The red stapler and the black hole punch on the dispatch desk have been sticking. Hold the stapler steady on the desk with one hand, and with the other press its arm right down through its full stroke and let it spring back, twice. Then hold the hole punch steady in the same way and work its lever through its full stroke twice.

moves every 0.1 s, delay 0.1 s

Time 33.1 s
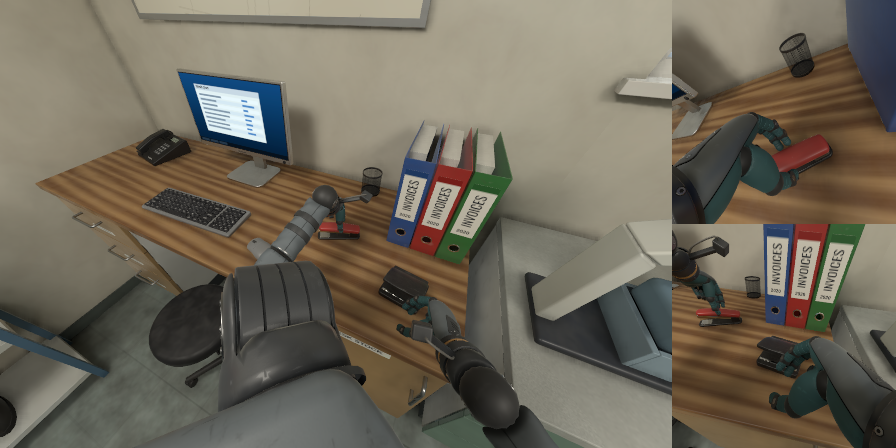C544 R540626307460584536551488585029t515523625i524568626m506567626r490540566l479539560e572589206 L506632387515599500499500400038t515480624i524427625m507427625r490458556l478459551e460603308

R503493512505494493500t500506500i500494500m500494500 L509489473497512489500t500516500i500483500m500484500r500503504l500502506
R503493512505494493500t500506500i500494500m500494500 L511495473497512488500t500518500i500482500m500483500r500501505
R503494513505494493500t500506500i500494500m500494500 L512500471496513488500t500518500i500485501m500483500l500500503
R503494513505494493500t499506500i500493500m500494500 L513504470496513488500t500516498i500486499m500484500r500499503l501500502
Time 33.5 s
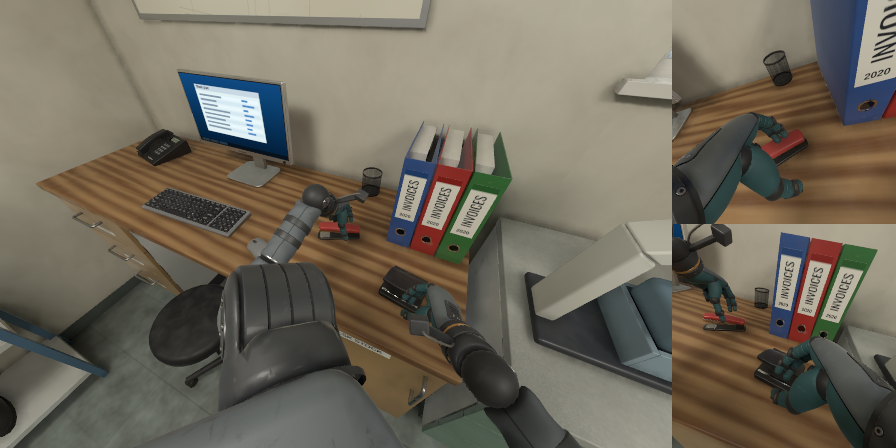C544 R542623313466586538540476588015t516530625i524561626m506560626r490540566l479539560e573586210 L511628375530595492481497402078t515499625i524406626m507407626r490461562l478461557e457606301

R504495512504495493500t499506499i500493499m500494499 L514507471497513488500i500491498r500500502l501500502
R503495512504495493500t500506499i500493499m500494499e497498510 L514509471497513488500r500500502
R503495511505494493500t500506500m500495500e495501509 L514511471496512488500e497505484
R503495511505494493500t500504500m500497500e496498508 L514512472496512488500l500500501e499504486
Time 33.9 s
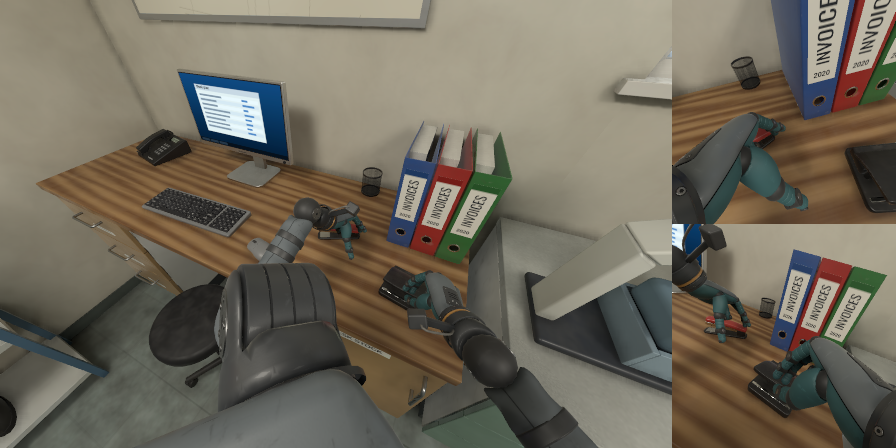C544 R544621320471586541529467590000t515537624i524552625m506553625r490540566l479539560e572584214 L518631362544587479462498408096t515511623i524398625m507394626r490460565l479461559e456608293

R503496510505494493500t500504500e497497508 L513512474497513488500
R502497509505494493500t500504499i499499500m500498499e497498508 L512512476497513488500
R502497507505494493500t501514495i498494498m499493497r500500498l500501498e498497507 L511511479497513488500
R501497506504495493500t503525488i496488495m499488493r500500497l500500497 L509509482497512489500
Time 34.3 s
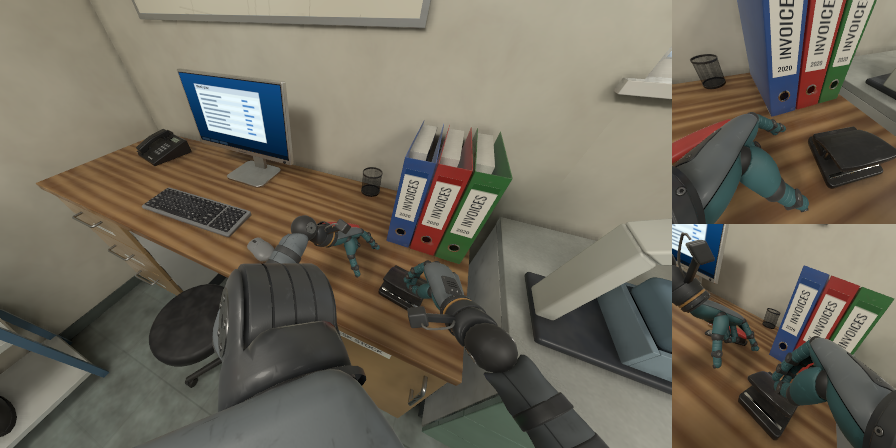C544 R546619324476586545518459589000t515540624i524551625m506551625r490540566l479539560e571583216 L524635352553578467446501416096t515512623i524398626m507394626r490460566l479461560e456610289

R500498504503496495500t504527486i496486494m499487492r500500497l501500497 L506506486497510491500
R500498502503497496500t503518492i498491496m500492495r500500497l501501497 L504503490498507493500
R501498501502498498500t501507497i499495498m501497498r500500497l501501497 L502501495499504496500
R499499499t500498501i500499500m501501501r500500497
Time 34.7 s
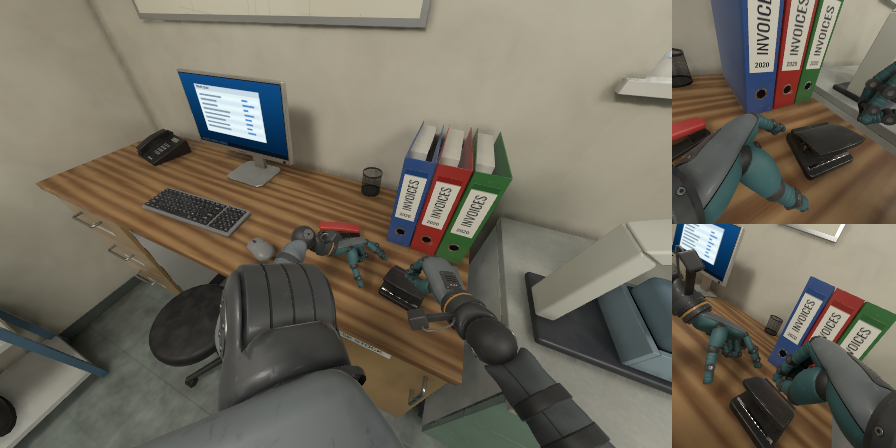C544 R547619327480586548509453588000t515545622i523550625m505548624r490540563l479539557e571581218 L528638346558569456435506424096t515512623i523398626m507394626r490460566l479461560e459612288

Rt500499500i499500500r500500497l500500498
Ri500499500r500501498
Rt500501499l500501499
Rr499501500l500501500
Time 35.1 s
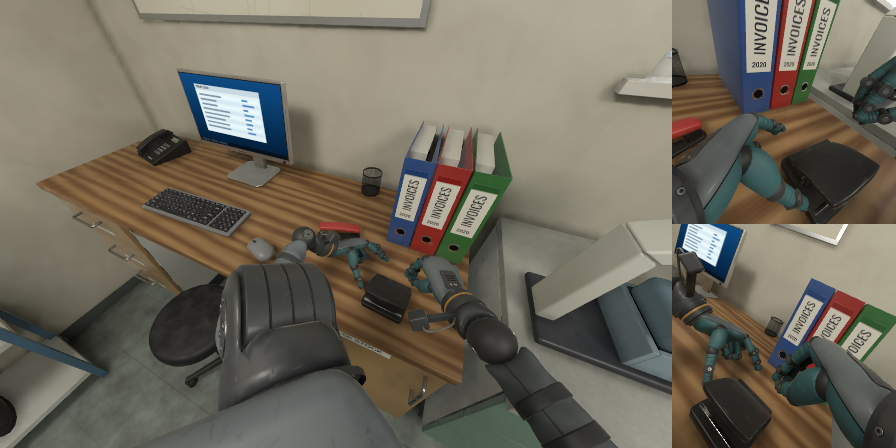C544 R547619327480586548508453588000t515542623i524551626m506550625r490540559l479540554e571580218 L528638345558568455434507425096t515512623i523398626m507394626r490460566l479461560e459612288

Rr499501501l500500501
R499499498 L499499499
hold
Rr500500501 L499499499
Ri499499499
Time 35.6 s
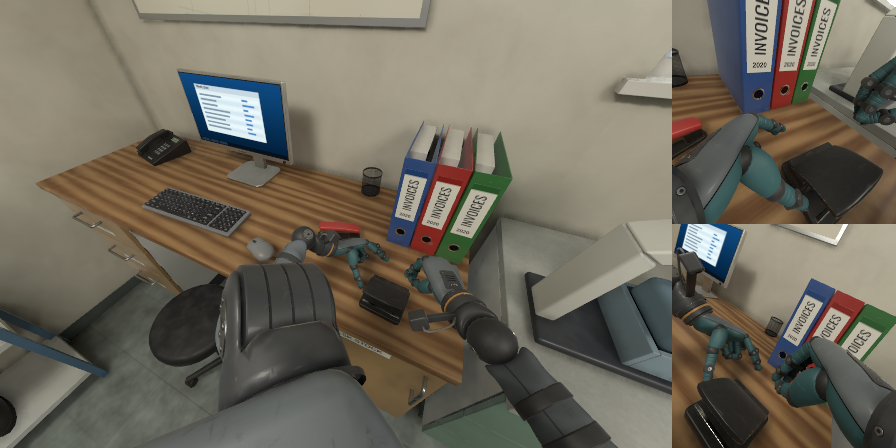C544 R547618327480585548508453588000t515542623i524550626m506550625r490541560l478540554e571581218 L528638345558568455434507425096t515512623i523398626m507394626r490460566l479461560e459612288

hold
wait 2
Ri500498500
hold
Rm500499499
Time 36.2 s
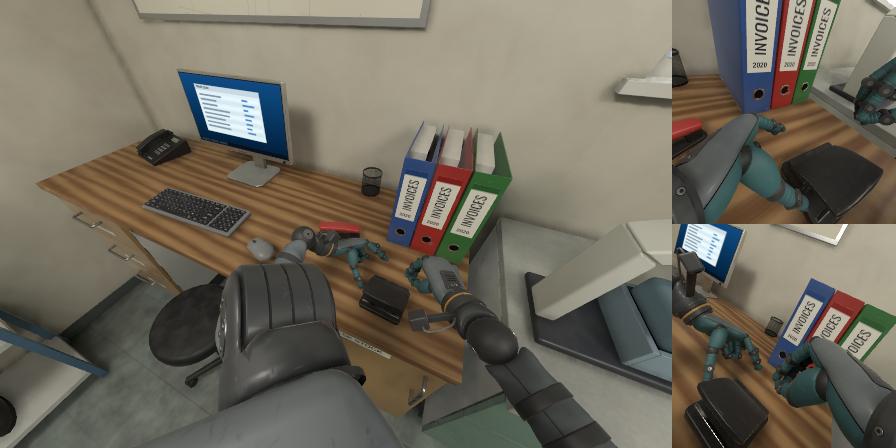C544 R547618327480586548508453588000t515542623i524551625m506550625r490541560l478540555e571581218 L528638345558568455434507425096t515512623i523398626m507394626r490460566l479461560e459612288

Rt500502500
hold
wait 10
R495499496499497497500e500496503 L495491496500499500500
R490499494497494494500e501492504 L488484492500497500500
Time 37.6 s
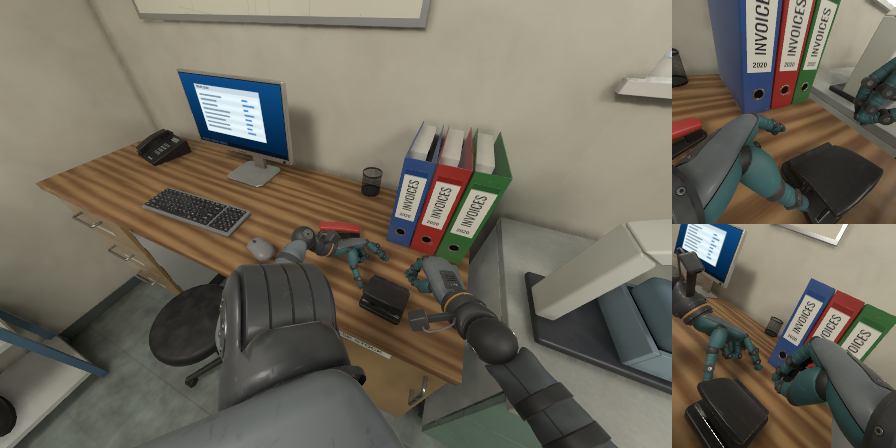C544 R547618327480586548508453588000t515542624i524550626m506550625r490541560l478540555e571581218 L528638345558568455434507425096t515512623i524398626m507394626r490460566l479461560e459612288

R483499491496491492500e502491505 L480486487500496500500
R478499488496490491500 L475492484500496500500
R475499487495490491500e501490506 L473500483500497500500
R476499488495490491500e499492507 L475507484500497500500
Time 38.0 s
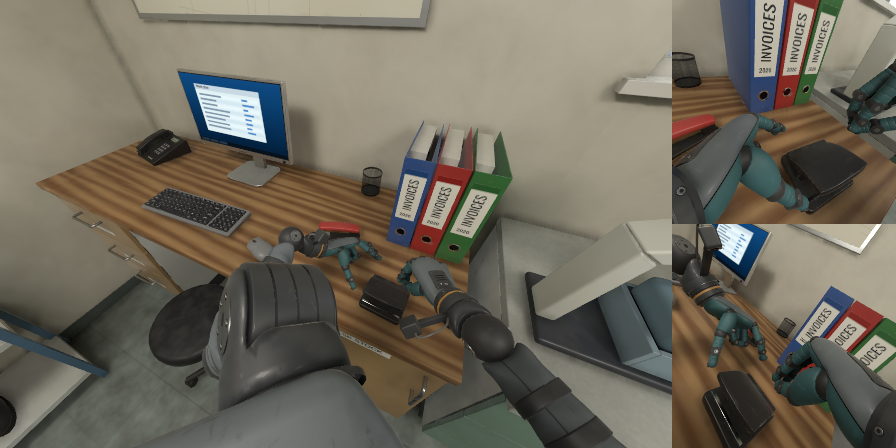C544 R539618323485591540490459590000t515542624i524550626m506550625r490541560l478540555e572576220 L519633340560568459439507421096t515512623i524398625m507394626r490460566l479461560e452610278

R482500491496491492500e498494506 L482512488500497500500
R490500493497494494500e498495506 L489513492
R495500496e499497503 L495508496500499500500
R498500498500499499500e499499502 L498503498
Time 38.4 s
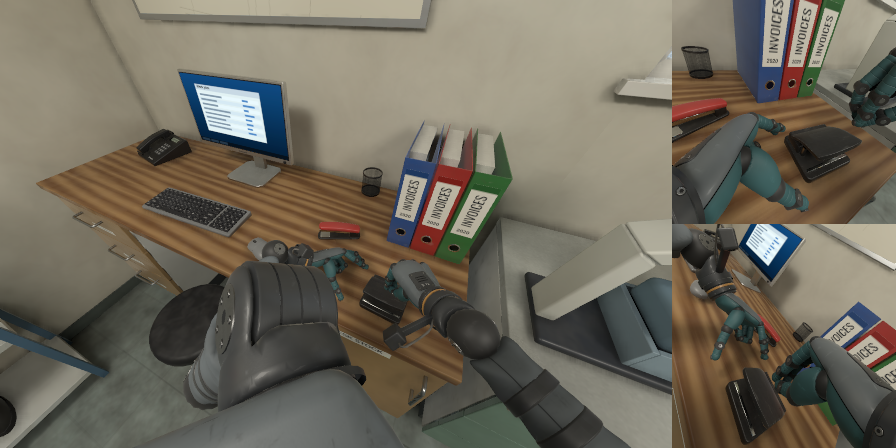C544 R533619320491594533476465591000t515542624i524550626m506550625r490541560l478540555e572575222 L512638336562568461441507419096t515512623i524398625m507394626r490460566l479461560e452610273

R499499499500499500500e499499502
hold
hold
hold
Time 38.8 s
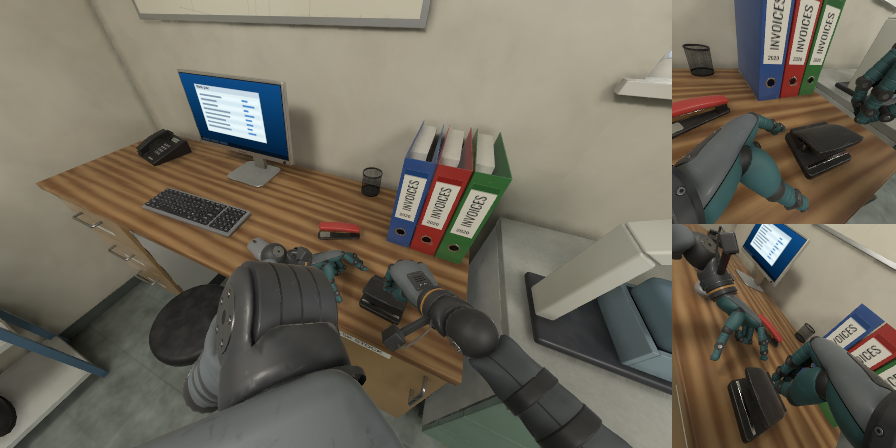C544 R533619320491594533475466590000t515542624i524550626m506550625r490541560l478540555e572575222 L512638336562568461442506419096t515512623i524398625m507394626r490460566l479461560e452610272

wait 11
Lt505488502i498493498m497486497r500502494l500501495
Li499494498m497485496
Li499494497m498485495r500502494
Lt501497500i501492496m500486494
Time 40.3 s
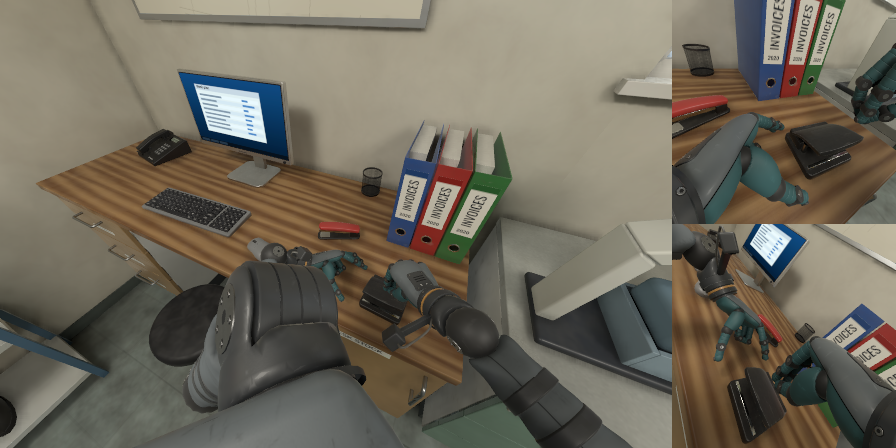C544 R533619320491594533475466590000t515542624i524550626m506550625r490541560l478540555e572575222 L512638336562568461442507419096t518503624i522393624m505383624r490462561l479461556e452610272

Li501494497m500489495
Lm500492497
Li500494497m500494498
Li500494497m500495498
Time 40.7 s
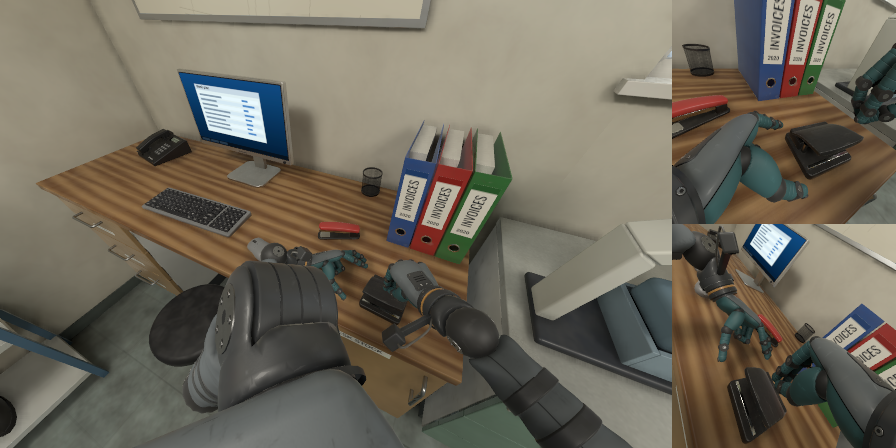C544 R533619320491594533475466590000t515542624i524550626m506550625r490541560l478540555e572575222 L512638336562568461442507419096t519500624i523389622m504368617r490462559l478462555e452610272

Li500494497m500495498
Li501494497
Li501494497
Li501494497
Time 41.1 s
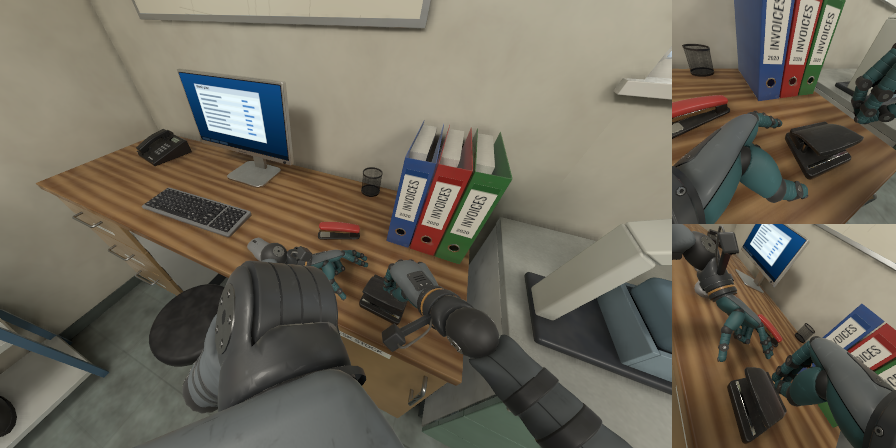C544 R533619320491594533475466590000t515542624i524550626m506550625r490541560l478540555e572575222 L512638336562568461442507419096t519500624i523385620m504362615r490462559l478462555e452610272

L501500498i500494497
L506505496i500494497
L512512493i500494496
L518516490i500495496
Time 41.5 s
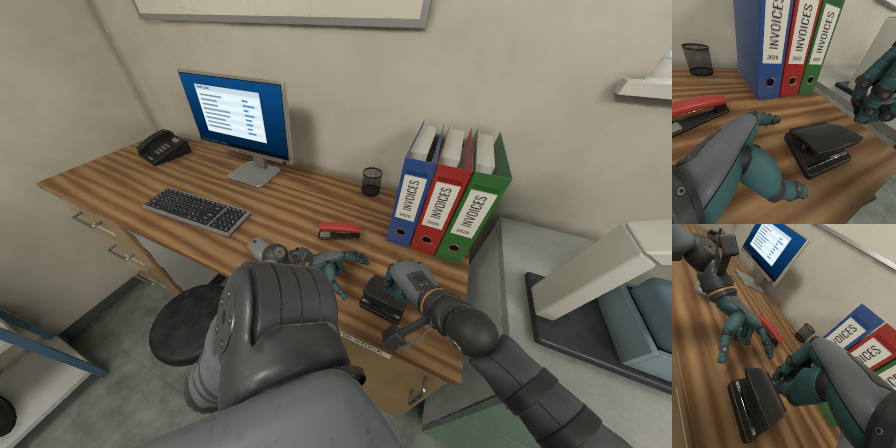C544 R533619320491594533475466590000t515542624i524550626m506550625r490541560l478540555e572575222 L513639336562568461442507419096t519500624i523379617m504362615r490462559l478462555e453610272

L520517489i501492495
L518513490
L514507492e504502498
L508502495e499500500
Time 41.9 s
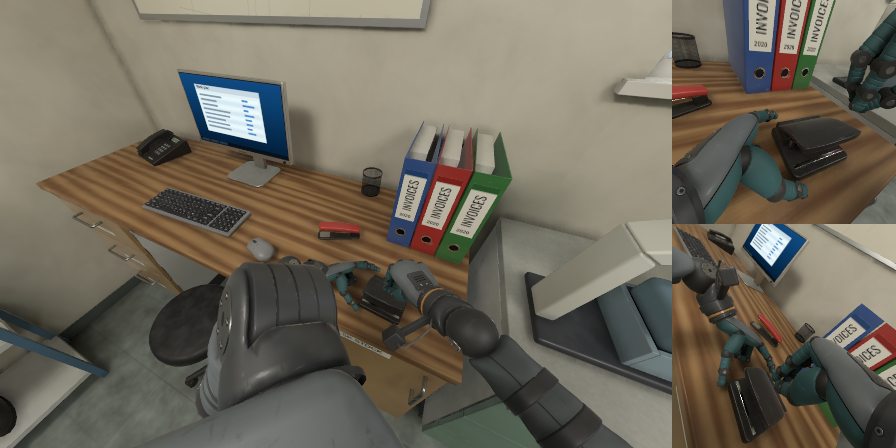C544 R533619320491594533475466590000t515542624i524550626m506550625r490541560l478540555e572575222 L522647331562568461442506419096t519500624i524370611m504362615r490462559l478462555e457613269

hold
hold
hold
Lt500483500i499507505m500508504
